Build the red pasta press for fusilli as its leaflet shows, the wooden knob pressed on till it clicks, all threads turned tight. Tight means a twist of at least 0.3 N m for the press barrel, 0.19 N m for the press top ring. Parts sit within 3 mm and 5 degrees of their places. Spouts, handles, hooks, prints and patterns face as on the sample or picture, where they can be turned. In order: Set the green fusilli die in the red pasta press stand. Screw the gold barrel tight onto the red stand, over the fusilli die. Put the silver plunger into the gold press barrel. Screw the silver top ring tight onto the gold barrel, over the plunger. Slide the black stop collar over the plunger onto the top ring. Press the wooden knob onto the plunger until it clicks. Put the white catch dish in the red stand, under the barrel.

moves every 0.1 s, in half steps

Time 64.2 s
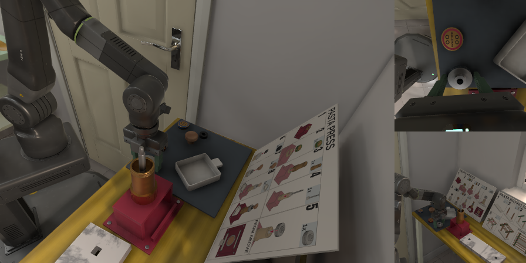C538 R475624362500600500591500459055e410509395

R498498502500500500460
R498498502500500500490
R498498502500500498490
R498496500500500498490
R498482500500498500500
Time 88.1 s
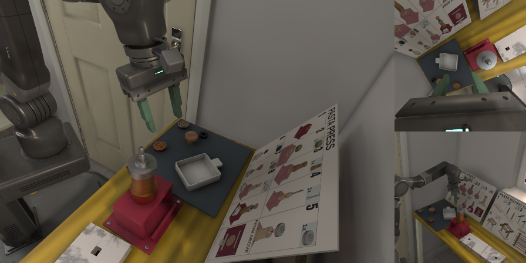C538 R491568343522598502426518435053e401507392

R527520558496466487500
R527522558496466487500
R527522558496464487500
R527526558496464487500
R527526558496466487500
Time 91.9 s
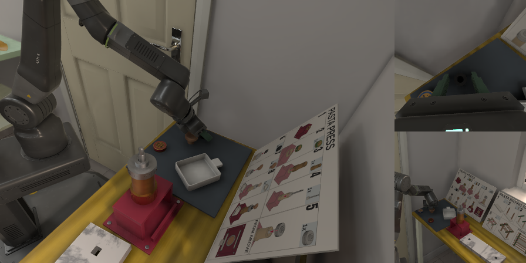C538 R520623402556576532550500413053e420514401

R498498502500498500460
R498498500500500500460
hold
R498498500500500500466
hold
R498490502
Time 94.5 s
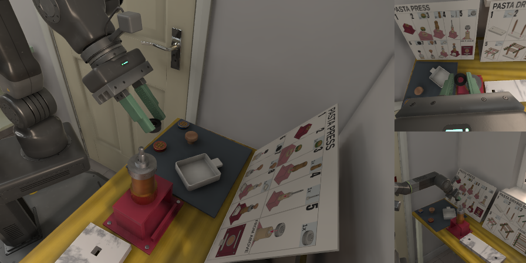C538 R486562330559576474459500409029e379502401

R478504455498518500500
R489518478498510500500
R495524493500504500500
R498518502
R499508504
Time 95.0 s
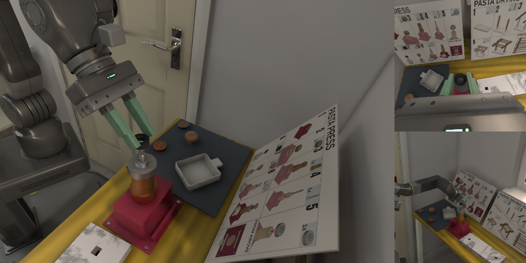C538 R483566323556576468451500413029e380502400

hold
hold
hold
R500510502
R500520502
R500526502
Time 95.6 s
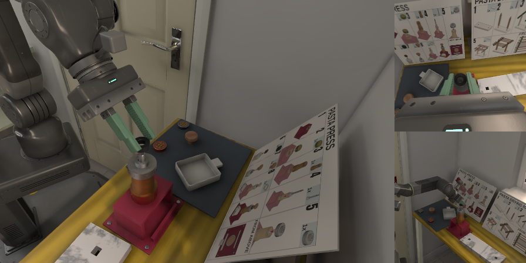C538 R483568324556576468451500413029e380503400

R500526502
R500524502
R498522502
R499520504
R500516502
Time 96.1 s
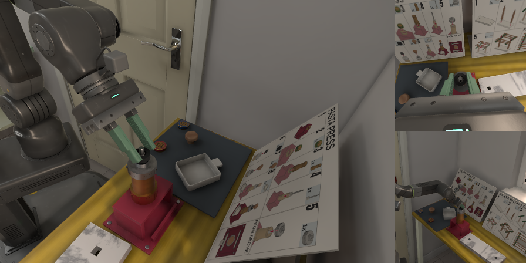C538 R483575324556576468451500413029e382503399

R500510502
hold
hold
R500500502500500500515
hold
hold
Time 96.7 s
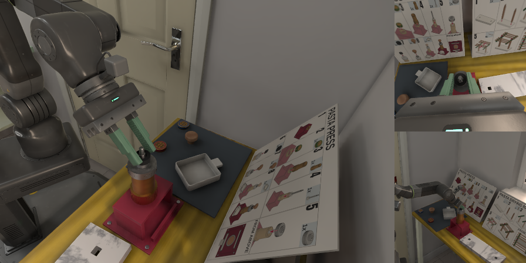C538 R483576324557576468451500413031e382503399

hold
hold
hold
R498490502
R498474502
R499454506500500500523
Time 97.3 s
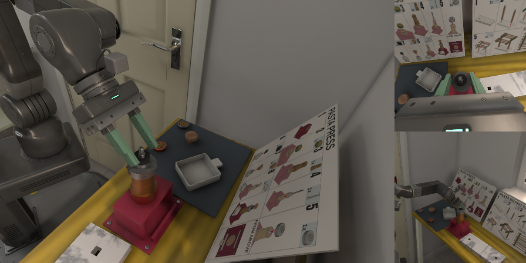C538 R483574324557576468451500413044e381503399

R503436510500498500500
R510440530500492500500
R522468561500486500500
R533498587500482500500
R538520598500478500500
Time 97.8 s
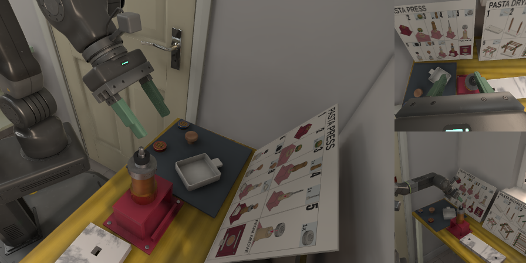C538 R487564336559576474459500409067e378502402

R540534600500476500500
R538544598500476502500
R536548595500478502500
R534552593502478500500
R534558593502478500500
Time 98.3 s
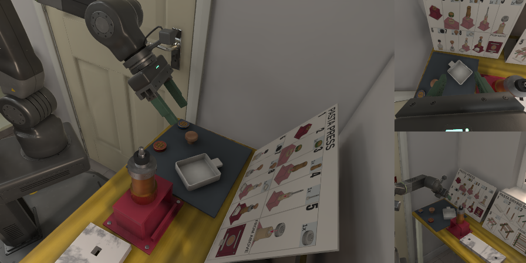C538 R498575362562577486479500402067e380502403

R533562589500480500500
R531564587500480500500
R530568582500482500500
R528574576502484500500
R525580570502484500500
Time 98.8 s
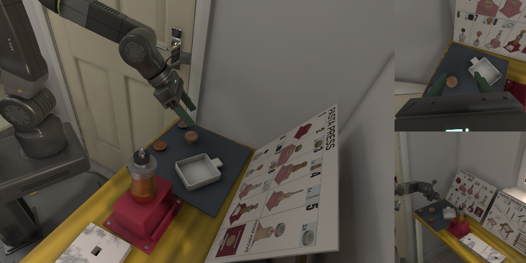C538 R507594384563577497496500400067e391504404

R519576553500488500500
R510564532500492500500
R502546514
R498532504
R498518502
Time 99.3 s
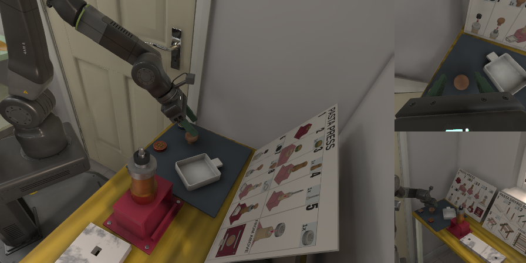C538 R510610392563577502503500400067e402506406

R498508500
hold
hold
hold
R498508500
R498520500
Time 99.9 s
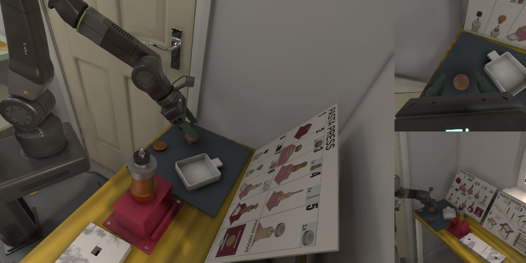C538 R510612392563577502503500400067e403507406

R500534500
R500542502
R498536502
R498524500
R498510500
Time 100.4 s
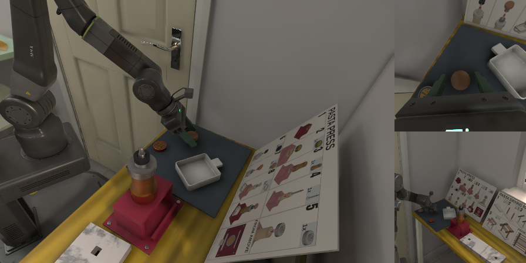C538 R510621392563578502503500400067e410509406

hold
R498498502
R498498502500500500460
R498498500500500500460
R498498500500500500460
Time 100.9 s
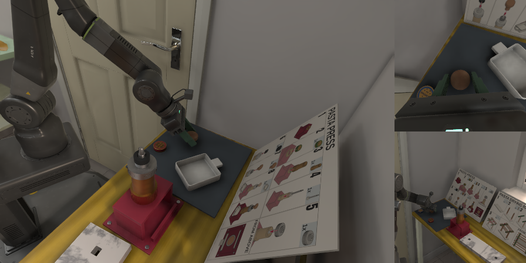C538 R510621392563578502503500400043e410509406

R500500500500500500460
R500500502500500500490
R498500502500500500490
R498496502500500500490
R498484500
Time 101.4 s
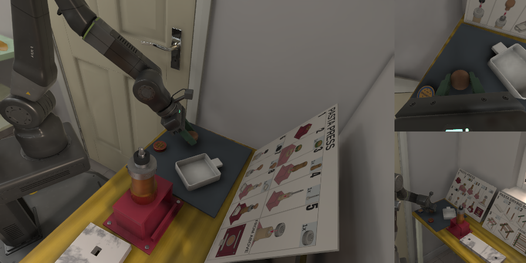C538 R510621392563578502503500400042e410509406

R498466498
R495440489500502498500
R491420479500506500500
R483412461500508500500
R477416447500512500500
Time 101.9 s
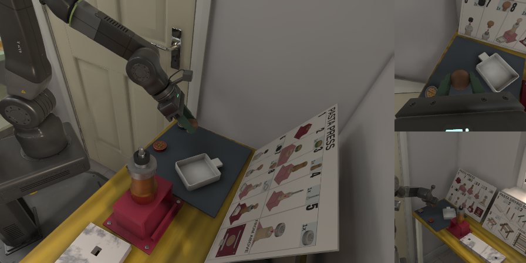C538 R507602386563577499498500400042e397505404

R474420436500514500500
R473424430500516500500
R471428428498516500500
R471430426498518500500
R470434423500518500500
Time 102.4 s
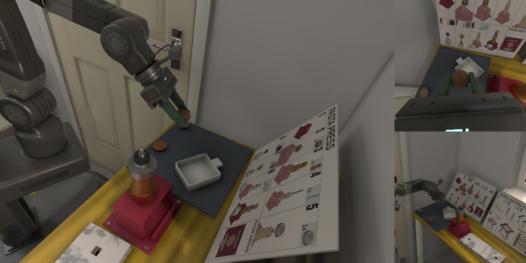C538 R500582366562577489483500401042e384503403

R470436421500518500500
R468438421498520500500
R468440419498520500500
R466442419500520500500
R466444417500520500500
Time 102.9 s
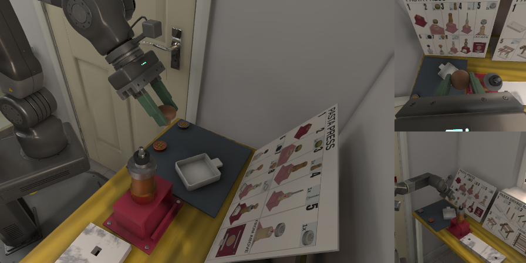C538 R491566344560577479466500406042e378502403

R467448415500520500500
R467456415498520500500
R470472423498518500500
R473488440500514500500
R484506466500510500500
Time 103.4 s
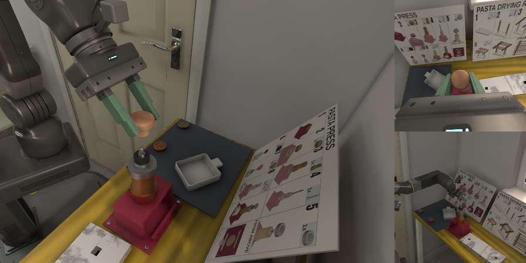C538 R483559324556577470452501412042e379502400

R493516489
R500512502
R499504504
hold
hold
R502512502
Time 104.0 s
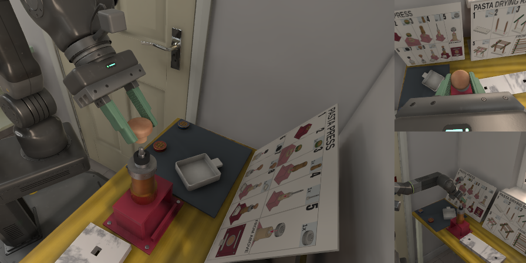C538 R483561323555577469451500413042e380502400

R502524502
R502526502
R500520502
R498518502
R498518502
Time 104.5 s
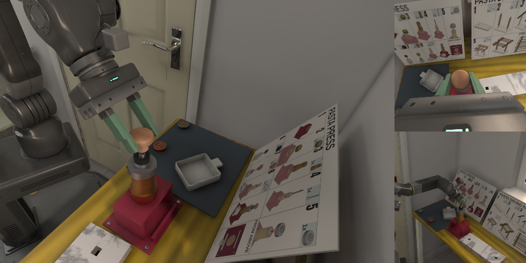C538 R483567323555577469451500413042e381503399

R500520502
R500516502
R500508502
hold
hold
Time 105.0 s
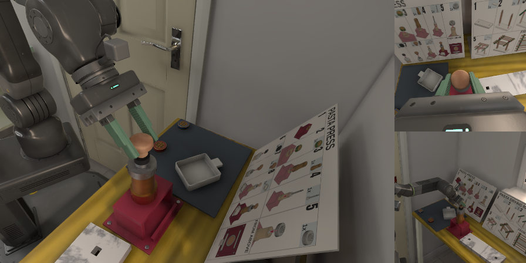C538 R483570323555577469451500413042e382503399

R504510501
R504516501
R506522499
R508528497
hold
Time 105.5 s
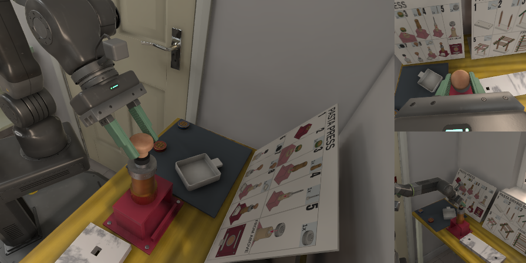C538 R483570323556576468451500413042e382503399

hold
R510532497
R510536497
R510538497
R512542498
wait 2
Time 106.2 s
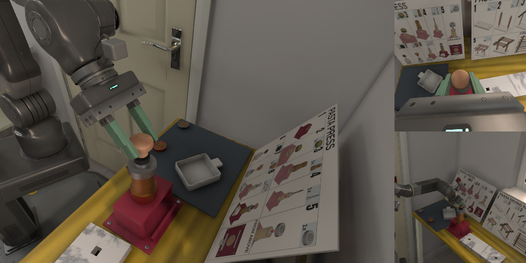C538 R483570323557576468451500413042e382503399

R508534497
R506524499
R504510501
R500496502
R499486504
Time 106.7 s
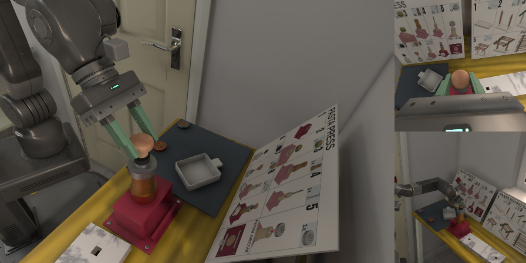C538 R483570323555577469451500413042e381503399

R499478504
R499480504
hold
hold
hold
R499504504
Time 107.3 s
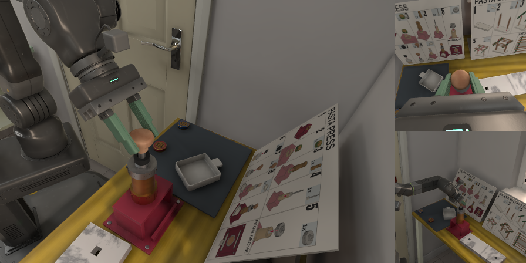C538 R483567323555577469451500413042e381503399

R499512504
R499516504
R499514504502500500516
hold
hold
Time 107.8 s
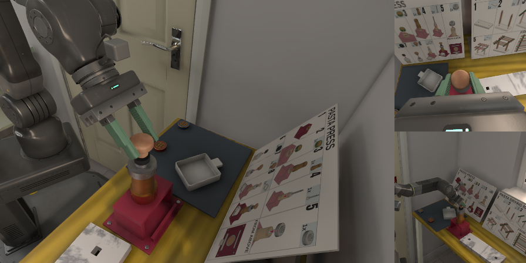C538 R483570323555577468451500413042e382503399

hold
hold
hold
hold
R498492502502504500500
R498484502508510501500
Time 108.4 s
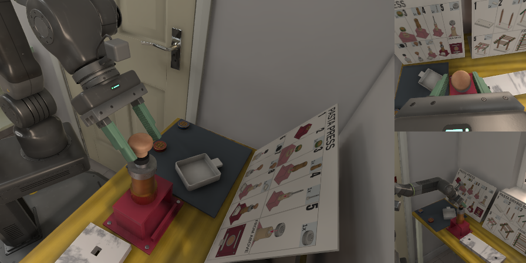C538 R483569323555578469450501414058e382503399

R498470502514518502500
R498458504520524503495
R503454508522528503500
R510458513524530503500
R525474525524530503500
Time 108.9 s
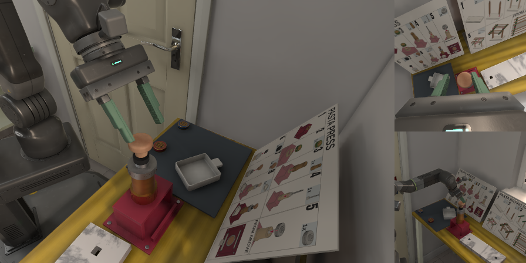C538 R484559325546584472432514428053e384503398

R538490537524528503500
R545504544524528505500
R543514542521530507500
R541522540521532507500
R539526539519532507500
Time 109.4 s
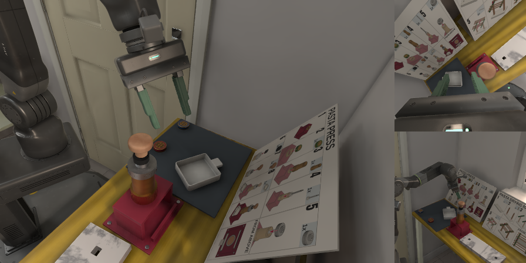C538 R495561335535592479414522455053e396505395

R539528539517532508500
R538528537515532508500
R536530535515534508500
R534532535513536508500
R534534535511536509500
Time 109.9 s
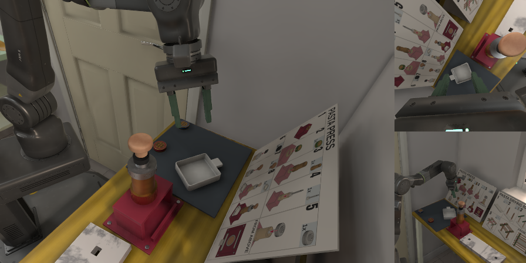C538 R506569345521596484403519488053e410510394

R532534534509534509500
R532534532509534509500
R530536530507536509500
R531538528505536511500
R529538528503536510500
